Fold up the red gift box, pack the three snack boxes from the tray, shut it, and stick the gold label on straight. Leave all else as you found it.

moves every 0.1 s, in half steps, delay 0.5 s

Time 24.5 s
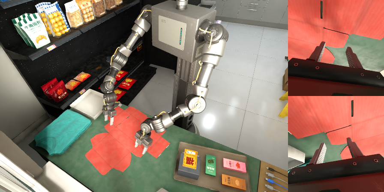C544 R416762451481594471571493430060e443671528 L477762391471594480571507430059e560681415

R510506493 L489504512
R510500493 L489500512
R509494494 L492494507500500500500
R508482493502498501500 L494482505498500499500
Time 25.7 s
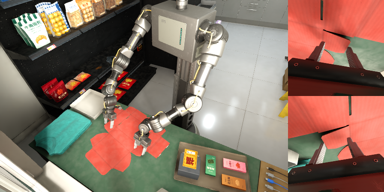C544 R416764447478594473573497431061e447670521 L475764392474594477573503432061e557681417

R486550509488502486500 L512550484513500512500
R501542496492500491500 L497542500508500509500
R510518487495500496500 L487516510505500506500
R514482485494500495500 L484482515505500506500e501496496
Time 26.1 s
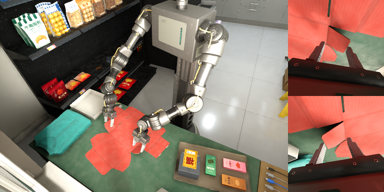C544 R416761447483594470573492432060e444670524 L475760392471594480573508432059e559681416

R516456485492500491500 L482454514508500509500
R522440477490500490500 L474440521509502512500
R533444470492500491500 L464442531507502510500
R550458463491500496500 L460458547503500510500
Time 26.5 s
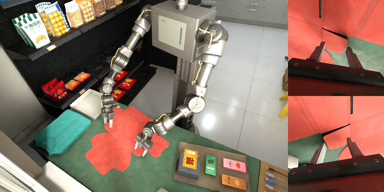C544 R415767447489593464572483433060e448669519 L476767390465593486572517433059e559682417

R564476458492500501500e506518515 L454476558500498507500
R564490448e521510486 L444490558
R553502440 L434502548
R543524440 L438524539499500502500
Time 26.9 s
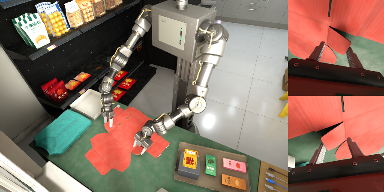C544 R417760445492591460571477433061e444670525 L473760393461591489571523434061e561681415

R541548448 L448548536
R537554460 L462554534
R529542474 L471542526
R518524486 L482524517
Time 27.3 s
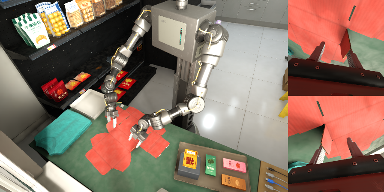C544 R428755436492590457571475434060e447672523 L464755403457590489571526434060e556682420

R506508495 L494508508
R494482505 L508480496
R484458515 L518458486
R474440525 L525440476
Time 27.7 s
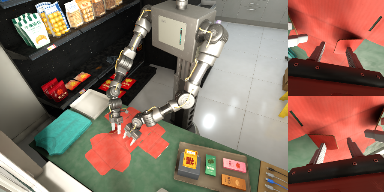C544 R436764426492590457571474434060e458669508 L454764410457590489571526434060e545680427

R469426534504500505500 L533428472496500495500e548502459
R465418546510500510500e438492563 L546420469490500490500e544498461
R471436568513500512500e444496571 L570438473488500486500
R483468592514500511500e457506580 L594470488489500484500
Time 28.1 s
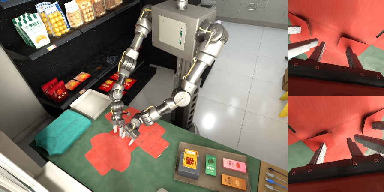C544 R436763426492590457571475434060e456670511 L453763410457590489571526434059e546681426

R497500610514500508500e470522593 L612498501494500485500
R504510615511500506500e476524595 L615508514494500488500
R512516614509500504500 L612516521496500489500
R522520607508498503500 L606522529496502492500
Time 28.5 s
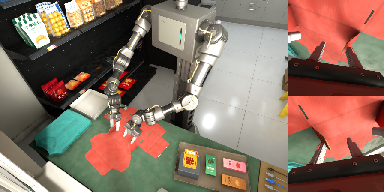C544 R430750433488591460572480433060e445670524 L460749405460591485572521433059e556682419

R537528598508498503500 L597528540498500493500
R548534593 L592534554499500494500e585514514
R560538587 L584538568
R566540585 L579540574
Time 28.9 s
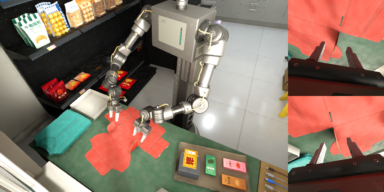C544 R429748453483593467572489432060e440675542 L480748406468593481573511432059e572687419

R573542580e519518574 L574542578
R572544577e518514569 L571542578
R554532555 L552532557
hold
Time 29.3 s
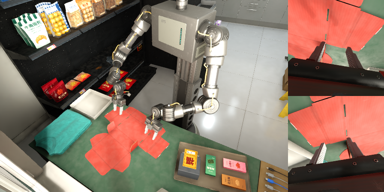C544 R436754471482594470573493432060e441679558 L498753413472594479573507432059e588690422

R505502506 L505504504
hold
hold
hold
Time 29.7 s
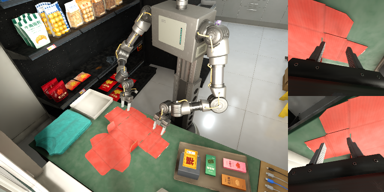C544 R449761486482594471573493432060e445682571 L512761428472594480573507432059e600690423

hold
R501498498 L500498503
L500498503
hold
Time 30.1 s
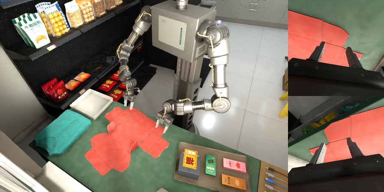C544 R451762488482594471573493432060e445682572 L514762430472594480573507432059e600690422

R500498500
hold
hold
R498520499 L497518498
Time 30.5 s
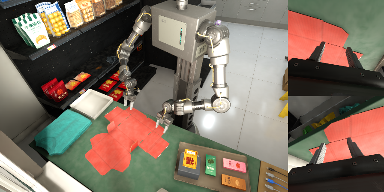C544 R451762488482594470573493432060e445682572 L514762430472594480573507432059e600690422

R497538498 L495536494
R498542496 L494540495
R501530496 L494530501
R506516492 L494516508
